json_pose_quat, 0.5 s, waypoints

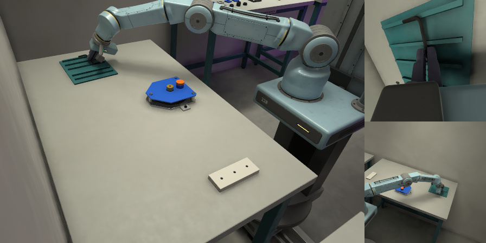R 675 -561 30, 40 -39 -83, -91 -5 -42, 4. Base. Camera 924 502 543, -44 -65 -62, -85 52 6
{"arm": {"position": [0.675, -0.561, 0.030], "rotation": [0.011, -0.661, 0.690, -0.294], "gripper": 0.004}, "base": [0.000, 0.000, 0.000]}

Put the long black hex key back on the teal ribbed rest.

{"arm": {"position": [0.676, -0.561, 0.027], "rotation": [0.012, -0.662, 0.691, -0.290], "gripper": 0.019}}
